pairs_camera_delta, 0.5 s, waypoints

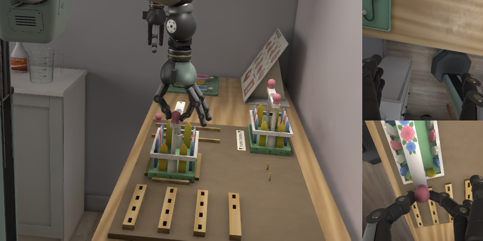R -13 -15 1391, -6 94 33, 97 13 -19, 16, tips 0 -19 143, 23 82 144, 0 15 145, -23 78 145. L -104 -298 2115, -6 94 33, 2 33 -94, 126, tips 0 76 145, 23 -74 147, 0 -74 147, -23 -74 147. Base. Camera 631, 7 -95 -32

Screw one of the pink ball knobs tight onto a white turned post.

R: position x=+0 y=-1 z=+0 rotation rx=-0.1 ry=+0.6 rz=+0.3 grip=+2 thumb thumb_x=+0 thumb_y=-1 thumb_z=+0 index index_x=+0 index_y=+0 index_z=+0 middle middle_x=+0 middle_y=+1 middle_z=+1 ring ring_x=+0 ring_y=+0 ring_z=-1 | L: position x=+0 y=+0 z=+0 | base forward=+0 left=+0 turn_left=+0.0
